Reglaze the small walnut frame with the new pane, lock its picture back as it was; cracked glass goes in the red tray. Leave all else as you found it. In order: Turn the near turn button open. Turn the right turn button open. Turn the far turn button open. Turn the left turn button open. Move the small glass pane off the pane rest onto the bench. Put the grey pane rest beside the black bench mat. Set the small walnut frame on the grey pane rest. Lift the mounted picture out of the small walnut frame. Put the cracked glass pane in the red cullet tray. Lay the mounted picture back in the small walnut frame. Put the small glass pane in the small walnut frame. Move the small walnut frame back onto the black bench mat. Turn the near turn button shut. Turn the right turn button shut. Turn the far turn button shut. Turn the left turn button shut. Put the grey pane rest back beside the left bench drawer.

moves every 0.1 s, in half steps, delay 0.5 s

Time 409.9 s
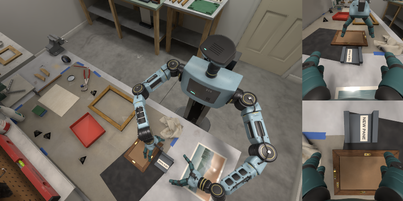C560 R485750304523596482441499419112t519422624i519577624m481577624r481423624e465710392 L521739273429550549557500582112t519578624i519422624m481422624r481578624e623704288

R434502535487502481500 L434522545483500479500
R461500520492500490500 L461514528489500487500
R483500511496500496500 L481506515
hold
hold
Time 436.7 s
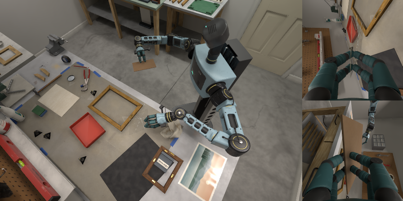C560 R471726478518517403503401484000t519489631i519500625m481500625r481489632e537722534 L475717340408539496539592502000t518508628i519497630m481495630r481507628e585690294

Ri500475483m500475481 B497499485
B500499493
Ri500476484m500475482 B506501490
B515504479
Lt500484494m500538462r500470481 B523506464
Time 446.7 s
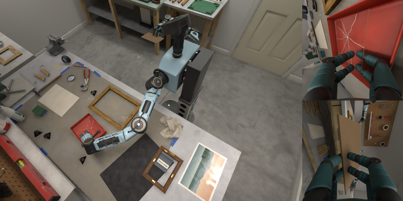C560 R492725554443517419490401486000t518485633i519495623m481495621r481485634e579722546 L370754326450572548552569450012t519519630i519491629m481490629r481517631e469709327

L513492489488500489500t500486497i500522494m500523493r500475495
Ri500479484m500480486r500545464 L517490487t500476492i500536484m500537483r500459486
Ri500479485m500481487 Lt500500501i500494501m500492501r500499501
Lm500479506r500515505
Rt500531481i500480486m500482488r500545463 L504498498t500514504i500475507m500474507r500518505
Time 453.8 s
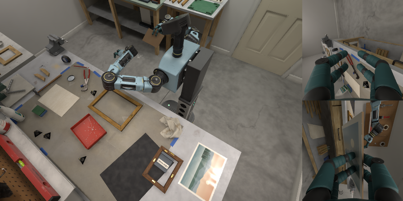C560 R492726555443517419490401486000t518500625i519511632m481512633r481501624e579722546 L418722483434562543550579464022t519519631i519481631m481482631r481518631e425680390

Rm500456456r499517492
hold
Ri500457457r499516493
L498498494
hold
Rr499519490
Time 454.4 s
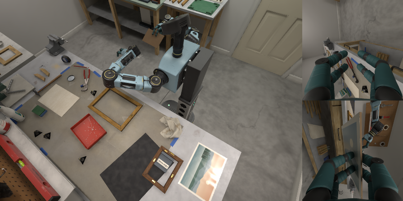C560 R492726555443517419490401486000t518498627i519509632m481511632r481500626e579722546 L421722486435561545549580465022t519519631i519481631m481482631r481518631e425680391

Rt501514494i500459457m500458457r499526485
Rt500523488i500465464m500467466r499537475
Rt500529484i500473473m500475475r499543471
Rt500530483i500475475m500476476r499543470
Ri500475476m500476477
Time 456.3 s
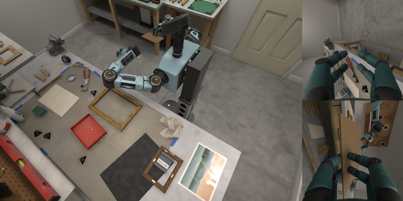C560 R492726555443517419490401486000t519486632i519496623m481495622r481486634e579722546 L421722485435561545549580465022t519519631i519481631m481482631r481518631e425680391

Rt500531480i500480486m500482488r500545464 B480485549
B477482557
Ri500480487m500483489r500545463 B474480564
Rt500532479m500483490 L502500498 B472478571
Ri500481488m500484491r500545462 B470476576
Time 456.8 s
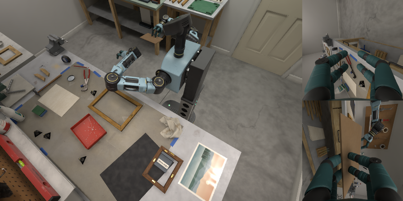C560 R488725551450517415492401485000t519486632i519496623m481496623r481486633e576722549 L422722476431561540552580469022t519519631i519481631m481482631r481518631e434680382

B468474580
Ri500481489m500484492 B467473582
B467473583
Rt500532478i500482490m500485493r500545461 B467473583
B468474581
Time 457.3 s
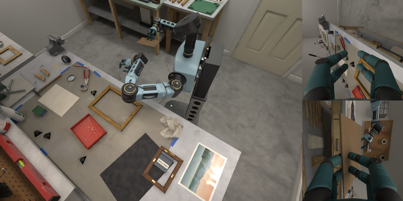C560 R478725536472517406495401484000t519487632i519497623m481496623r481486633e563722556 L432722448424561523558580482022t519519631i519481631m481482631r481518631e465680360

B469475578
Ri500483491m500485493r500545460 B471477573
B473478568
B476481561
Rt500532477i500484492m500486494r500545459 B479483553
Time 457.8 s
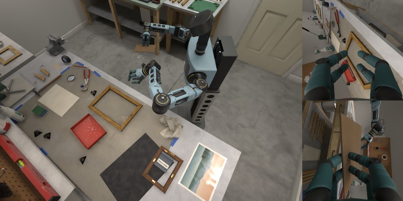C560 R471726516501517401500401483000t519487632i519497624m481497624r481487633e546722560 L453722418420561499561580500022t519519631i519481631m481482631r481518631e511680344

B482486543
Rt500533477i500485493m500487495r500545458 B486489534
B490493524
B494496514
Ri500485493r500545457 B497499507
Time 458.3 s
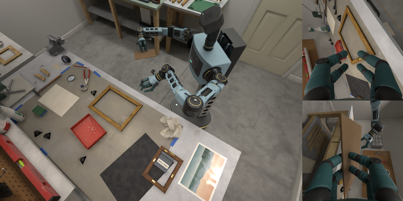C560 R469726500524517404504401484000t519487632i519498624m481497624r481487633e531722560 L475722400423560480559580514022t519519631i519481631m481482631r481518631e549680341

B495501511
B489502523
Rt499532476i500485494r500545456 B481503537
B475504549
B470504560
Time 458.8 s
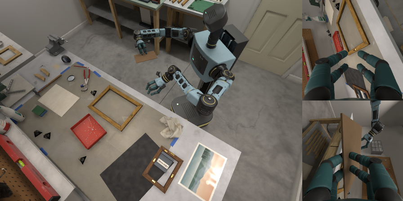C560 R469726494532517407505401484000t519488631i519499625m481499626r481488632e527722559 L483722395425561474557580519022t519519631i519481631m481482631r481518631e562680343

Rt500531477i500481491 B466504568
Ri500472483m500472484 B464504574
Rt500518487i500460471m500457469r500530468 B462504577
Rt500514491i500456467m500454466r500526473 B461503578
B462504576
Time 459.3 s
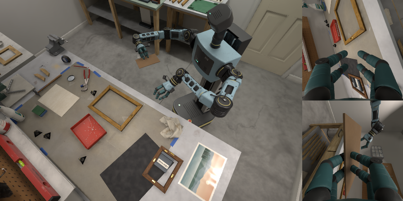C560 R476725477545517412508401485000t518492628i519505630m481506630r481493630e524722550 L504722381429560463554580527022t519519631i519481631m481482631r481518631e589680340

Rt500513491m500457468r500526474 B465504571
Ri500457468m500457469r500526475 B468504564
Rt500513492i500457467r500525476 B472503556
B478503545
Rt500512493m500456467r500525478 B484502533
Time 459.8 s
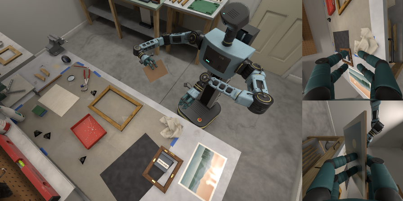C560 R494725448567517428512401488000t518504622i519513634m481514634r481505621e520722531 L547722363442560445544580541022t519519631i519481631m481482631r481518631e640680348

Rm500456466r500524479 B491501519
Rt500511494i500456466r500524480
hold
Rt500511494i500456464r500523482
hold
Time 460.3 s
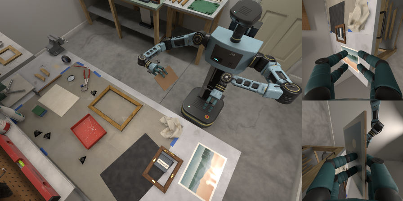C560 R511725431580517442514401490000t518503622i519513634m481514634r481505621e521722518 L579722358453560436536580549022t519519631i519481631m481482631r481518631e673680361

Rt500510495m500456465r500522483
hold
Rm500455464r500521485
Rt500510496r500521486
hold
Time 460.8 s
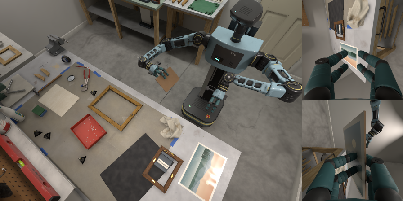C560 R512726430580517443514401490000t518503622i519513634m481514634r481504622e521722517 L581722358454561435536580549022t519519631i519481631m481482631r481518631e675680362

Rt500509496i500456463m500455463r500521487
hold
Ri500456462m500455462r500520487
hold
Rt500508497i500456461r500519488
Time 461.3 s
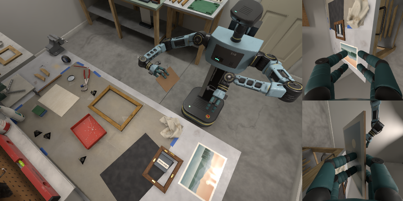C560 R512726430580517443514401490000t518503623i519513633m481513634r481504623e521722517 L581722358454561435535580549022t519519631i519481631m481482631r481518631e675680362

hold
Rt500507498m500455461r500518490
Ri500455460
Rm500455460r500517491
hold
Ri500455459m500455459r500516492 L504510500498500502500
L506526500494500504500
Rt501507497i500455458r500515493 L508558496488500509500
L512588495481500513500
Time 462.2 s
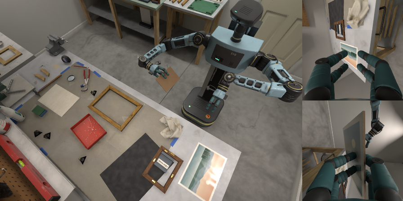C560 R512726430580517443514401490000t518502624i519512633m481513633r481503623e521722517 L581722358454561435535580549022t519519631i519481631m481482631r481518631e675680362

L514614493477500517500e492568492
Rt500508498i500456458m500455458r500515494 L516626495475500519500e482576495
Re500500498 L516632497473500521500e478580499
L516632497473500521500e472586503
L514620497475502519500e472580507
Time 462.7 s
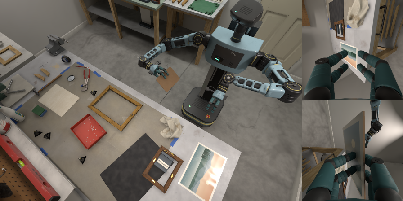C560 R512726430580517443514401490000t519501625i519511633m481512633r481502624e521722517 L581727358453557432533582546022t519519631i519481631m481482631r481519631e675685361

L508600492481502515500e476568509
Rt500510495i500457457m500456457 L501574486488502509500e480550509
L493550480e484532507
L487530473e488512503
L481516469
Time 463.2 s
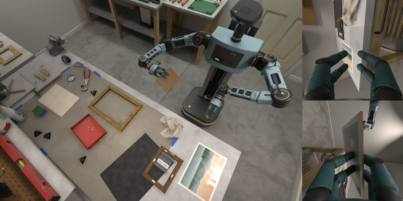C560 R512726430580517443514401490000t519498627i519510632m481511632r481500626e521722517 L583751356447538424522593531022t519519631i519481631m481481631r481519631e670700361

L478506465
Rt500510497m500456457r500517492 L476502463
L479500467
L485498475
Rt500513494i500458456m500457455r500521489 L491498486
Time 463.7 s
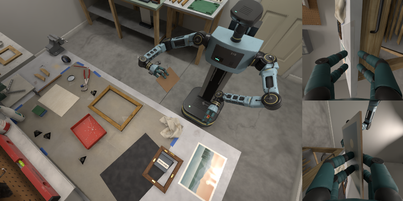C560 R512726430580517443514401490000t519497627i519509631m481511632r481499627e521722517 L582764352445529422517596524022t519519631i519481631m481481631r481519631e667707362

Rt500523487i500466465m500466465r500536477
Rt500531483i500476476m500477477r500544470
Rt500532482i500478479m500479480r500545469 L502498500t500497500i500502500m500502500r500497500
Lt500495500i500505500m500505500r500494500
Ri500478481m500479482r500545469 Lt500495500
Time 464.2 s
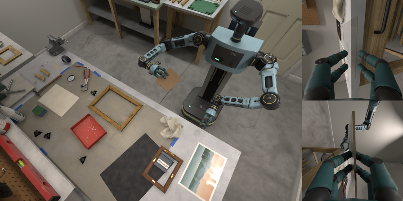C560 R512726430580517443514401490000t519487633i519497624m481496623r481486634e521722517 L578765346445529422517596524022t519519631i519481631m481481631r481519631e666706362

Lt500495500i500505500m500505500r500494500
Rt500532482i500479483m500480484r500545468 Lt500495500i500505500m500505500r500494500
Lt500495500i500505500m500505500r500494500
Rt500532481i500480484m500481486r500546466 Lt500495500i500505500m500505500r500494500
Lt500495500i500505500m500505500r500499500
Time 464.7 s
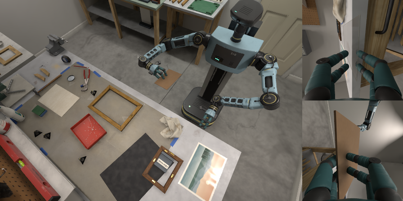C560 R512726430580517443514401490000t519484633i519493620m481493620r481484634e521722517 L577765345445529422517596524014t519515631i519485631m481485631r481514631e666706362

Rt500533480i500481486m500482487r500546465 Lt500495499i500505500m500505500
Ri500482487m500483489 Lt500497499i500503499m500503499r500495498
Lt500486492i500519489m500519489r500476487
Rt500533480i500482488m500483489r500546464 Lt500476485i500532477m500532477r500464475
Lt500472480i500537469m500538468r500460466
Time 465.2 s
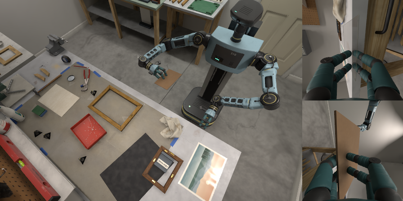C560 R512726430580517443514401490000t519484633i519493620m481493620r481484634e521722517 L577765345445530422517596524001t519508632i519491631m481491631r481508632e666706362

Rt500533479i500483489m500484490 Lt500473481i500536470m500537469r500461467
Ri500483490m500485491r500546463 L502500500500500502500i500536471m500536470
Ri500484491m500485492 L504500500498500502500
Rt500533478m500486493r500546462
Ri500485492 L504498500498500502500
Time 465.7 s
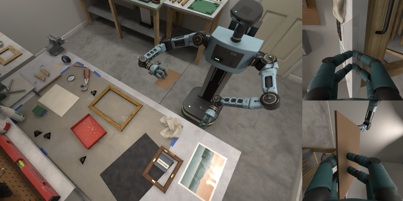C560 R512726430580517443514401490000t519485633i519494621m481494621r481485634e521722517 L577765345445529422517596524000t519506630i519494630m481494630r481506631e666706362

Rm500487494r500546461
Rt500533478i500486493m500488495 L502494500498500502500
L502488500498500502500
Rt500534477i500487494m500488496r500547460 L500478498496500504500
L498466496494500504500e498484498
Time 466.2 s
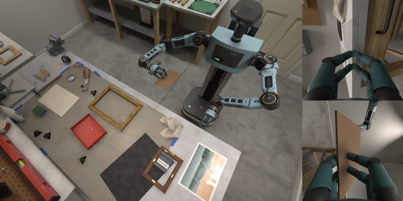C560 R512726430580517443514401490000t519485632i519495622m481494621r481485634e521722517 L577765345445528421516596523000t519506630i519494630m481494630r481506631e666707362

Rm500485493r500546460 L498458494494500506500e502480496
L498452494492500506500e502478496
L498450494492500508500e504480496
Ri500485493r500545458 L498446494492500508500
L498440494492500506500t500475483i500537470m500537469r500462468
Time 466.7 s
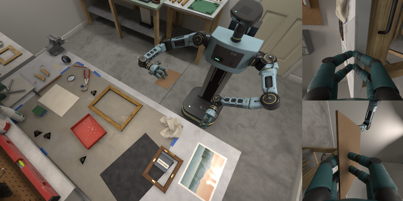C560 R512726430580517443514401490000t519487632i519497624m481497625r481487633e521722517 L577762345444525421515597521000t519505630i519494630m481494630r481505631e666706362

Rt500533477i500486495m500485493 L500430496
L502420502496500504500e512462497
Rm500486494 L504412506
Rt500532477i500484493r500545457 L507418528
L512432555
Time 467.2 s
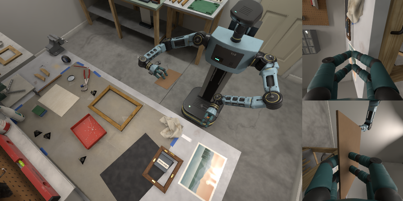C560 R512726430580517443514401490000t519487632i519498624m481498625r481487633e521722517 L576752343443519420511598516000t519505630i519494630m481494630r481505630e667702361

Re498502496 L518448585e484484501
L523462609e464494506
L527472621e452504508
Rt500531477i500481490m500482491r500544456 L527478625e437510511
Rt500528479i500473483m500473483r500541458 L523482607
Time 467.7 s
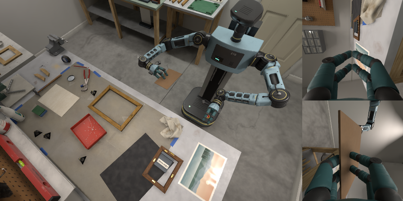C560 R512726430580517443514401490000t519488631i519500626m481499626r481488632e521722517 L576737347443517420510598514000t519505630i519494630m481494630r481505630e670695360

Rt500519487i500461472m500459470r500531468 L518486581
Rt500515490i500457468m500456467r500528472 L514492553
L509496530i500537469r500463469
Rt500514491i500457467m500459470r500528473
hold
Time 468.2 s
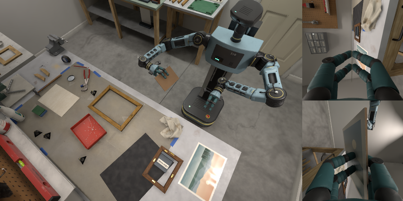C560 R512726430580517443514401490000t519503622i519513634m481514634r481504622e521722517 L581730369443517420510599514000t519505630i519494630m481494630r481505630e662694362

Ri500457466m500458469r500527474
Rt500514491r500527475
Rt500513492i500457467r500527476
hold
Rt500513493i500457466m500457468r500526478 B501500500
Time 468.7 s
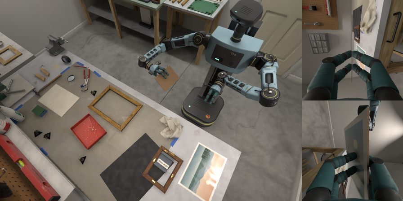C560 R512726430580517443514401490000t519503622i519512633m481513633r481503623e521722517 L582730376443517420510599514000t519505630i519494630m481494630r481505630e658696363

Rt500512493i500456464m500457467 B505500500
Rt500512493r500525479 L502498500 B513499500
B522499500
Rt500512494i500457465m500457466r500525480 B530498500
B537498500
Rt500511494i500456463m500457465r500524481 Lt500476484m500538468r500463470 B543498500
B549498500
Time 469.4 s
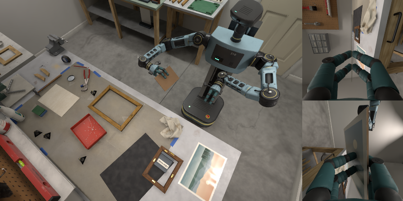C560 R511725429580517443514401491000t519502623i519512633m481513633r481503623e519722515 L581729374443517420509599514000t519505630i519494630m481494630r481505630e656696361

Rt500511495i500457464r500523483 B554497500
B557497500
Rt500510495i500457463m500456464r500523484 B559497500
B561497500
Rt500510495m500456463r500522485 B562497500
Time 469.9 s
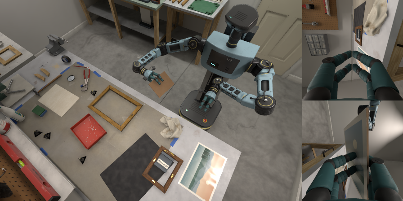C560 R498726413580517443514401490000t519502623i519512633m481513633r481503623e507722499 L568729358443517420510599514000t519505630i519494630m481494630r481505630e644696345

B560497499
Rt500509496m500456462r500522485 B557497499
Ri500457462r500521486 B554497500
B550497500
Rt500508497m500456461r500521487 B544498500
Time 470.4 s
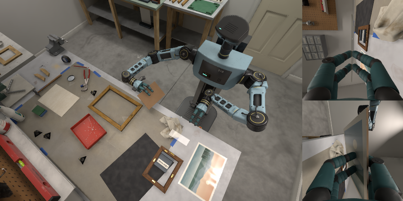C560 R478726388580517443514401490000t519502624i519512633m481512633r481502624e487722475 L548729334443517420510599514000t519505630i519494630m481494630r481505630e624696321

B537498500
Ri500456461r500520489 B530499500
B523499500
B514499500
Rt500507498i500456460m500456460r500519489
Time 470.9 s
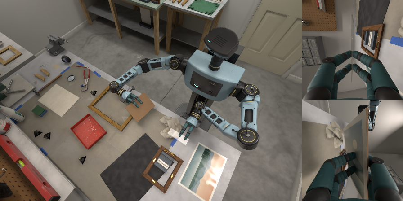C560 R461726367580517443514401490000t519501624i519511633m481512633r481502624e470722454 L531730312443517420510599514000t519505630i519494630m481494630r481505630e607696299

hold
Lt500476485i500538468
Ri500456459m500455459r500518491
hold
hold
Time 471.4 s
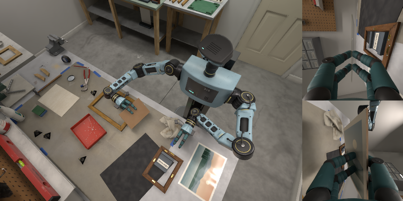C560 R454726358580517443514401490000t519501625i519511633m481512633r481502624e464722446 L524730304443517420510599514000t519505630i519494630m481494630r481505630e600696291

Rt500508498i500456458m500455458r500517492
hold
hold
Ri500457458m500455457r500516493
hold
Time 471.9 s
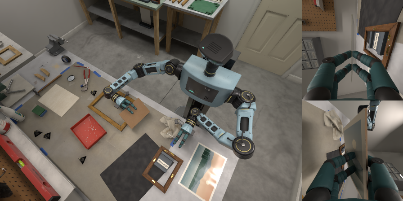C560 R455726359580517443514401490000t519500626i519511632m481512633r481501625e464722446 L525730304443517420510599514000t519505630i519494630m481494630r481505630e601696291

hold
hold
hold
Rt500511495i500457457m500456456
hold
Ri500457455m500456455r500520490
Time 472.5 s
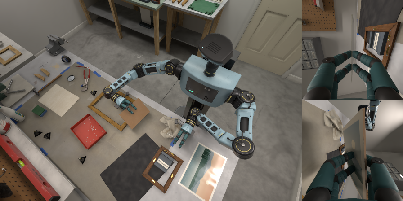C560 R455726359580517443514401490000t519497628i519509632m481511632r481500626e464722446 L525729304443517420510599514000t519505630i519494630m481494630r481505630e601696291

Rt500516492i500460458m500460458r500528483
Rt500524486i500467466m500469468r500539473 L502500500
Rt500529484i500474475m500475475r500543470 L500508496
Ri500475477m500476477 L498520492
L493540484
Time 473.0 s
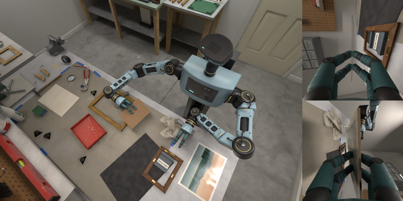C560 R455726359580517443514401490000t519492630i519505629m481504628r481491631e464722446 L525729304443517420510599514000t519505630i519494630m481494630r481505630e601696291

Rt500530483i500476478m500476478r500543469 L487558475i500538467m500538467r500464471
Ri500476479m500477480 L485568473500502500500e498526502
L487568475502502498500e496524504
Ri500477481m500477481r500544468 L493562484504502496500e498520502
L498552492506500496500e496520504
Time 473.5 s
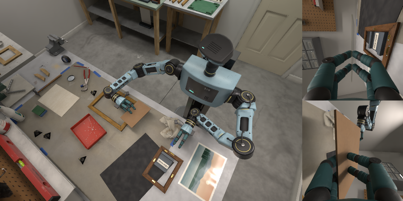C560 R455726359580517443514401490000t519485633i519495622m481495621r481485634e464722446 L524731303443517420510599514000t519505630i519494630m481494630r481505630e601697291

Rt500531482i500478482m500478483r500544467 L502546500508500494500
L504540502512500493500
Rt500531481i500479483m500479484r500544466 L506538504519500489500
L506534502525500483500
Ri500479485m500480485r500545465 L504532502531500477500
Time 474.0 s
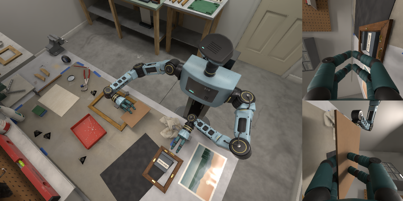C560 R455726359580517443514401490000t519485633i519495622m481495622r481485634e464722446 L521744299443518420511598515000t519505630i519494630m481494630r481505630e600702292

L504530500535500474500e518488493
Ri500480486m500481487 L502524502533502477500e518486493
L502518500527502481500t500480488i500532476m500532476r500468478e510486496
Rt499531481i500480487m500481488r500545464 L502512502519500487500t500491496i500513493m500513493r500486493
Lt500500499i500498500m500498500r500500499
